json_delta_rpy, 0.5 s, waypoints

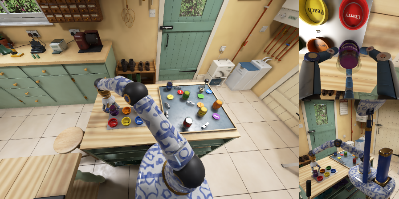R 512 395 70, 1 -1 -100, 38 92 -1, 63, tips 0 -39 146, 34 20 147, -34 20 147. Base. Head -4 50. Camera 17 145 742, 64 -5 -77, -8 -100 0

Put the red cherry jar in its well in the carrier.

{"arm": {"position": {"x": 0.1, "y": -0.2, "z": 22.1}, "grip": 0.46, "thumb": {"thumb_x": 0.0, "thumb_y": -1.3, "thumb_z": -0.1}, "index": {"index_x": 1.8, "index_y": 0.8, "index_z": -0.1}, "middle": {"middle_x": -1.2, "middle_y": 0.5, "middle_z": 0.0}}}
